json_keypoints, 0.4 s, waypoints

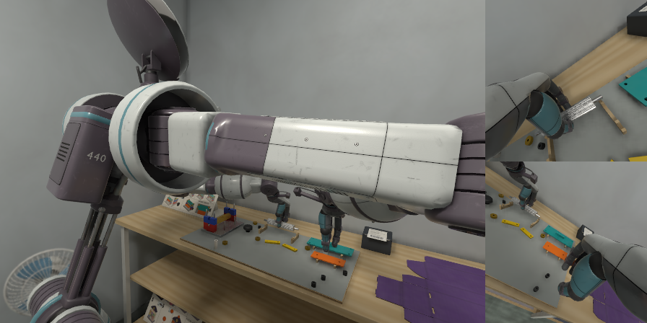R 529 -356 176, -1 0 -100, 99 15 -1, 29, tips 21 33 153, 30 83 155, 6 82 154. L 790 -2 68, 0 0 -100, -99 -14 0, 23, tips 21 -35 153, 30 -78 155, 6 -79 154. Camera -242 -659 550, 73 67 -14, 68 -73 4
{"right": {"points": [529.6, -356.2, 296.1, 504.6, -359.4, 176.2, 553.3, -352.0, 176.0], "thumb": [21.2, 33.1, 153.1], "index": [30.3, 83.1, 154.9], "middle": [5.7, 82.5, 154.3]}, "left": {"points": [789.4, -2.6, 188.4, 768.5, -5.5, 68.4, 811.1, 0.5, 68.5], "thumb": [21.0, -35.3, 152.8], "index": [30.3, -78.2, 154.6], "middle": [5.6, -79.2, 154.3]}}

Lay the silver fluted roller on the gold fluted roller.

{"right": {"points": [528.4, -356.0, 296.6, 503.5, -359.3, 176.8, 552.1, -351.8, 176.5], "thumb": [21.1, 33.3, 153.0], "index": [30.3, 83.6, 155.0], "middle": [5.7, 82.4, 154.3]}, "left": {"points": [743.4, 68.1, 236.5, 729.7, 71.6, 116.4, 757.6, 64.3, 116.5], "thumb": [24.2, -63.2, 143.3], "index": [28.9, -58.3, 147.4], "middle": [6.0, -69.6, 150.8]}}
